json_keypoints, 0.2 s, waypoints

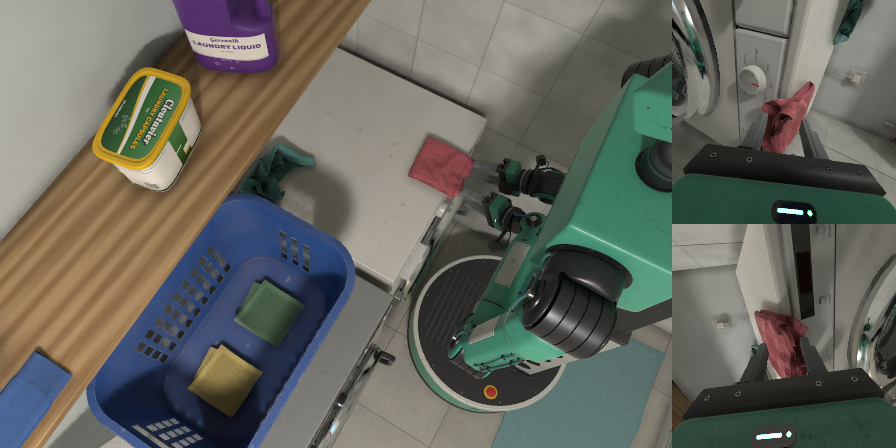R 301 -225 26, 91 -2 -42, -42 1 -91, 47. L 293 -130 24, 89 -20 -40, 41 0 91, 48. Base. Camera 293 577 1403, 19 -31 -93, -87 -49 -2
{"right": {"points": [191.9, -222.7, 75.9, 314.9, -225.0, 56.0, 286.7, -224.7, -5.0]}, "left": {"points": [185.8, -106.5, 72.4, 306.8, -130.4, 54.7, 278.9, -130.1, -7.0]}, "base": [0.0, 0.0, 0.000]}

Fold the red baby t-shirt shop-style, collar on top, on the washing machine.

{"right": {"points": [194.4, -220.0, 70.7, 317.6, -222.3, 52.1, 290.0, -222.0, -9.2]}, "left": {"points": [189.7, -105.5, 69.6, 310.6, -129.7, 51.0, 282.3, -129.1, -10.6]}, "base": [0.0, -0.5, 0.000]}
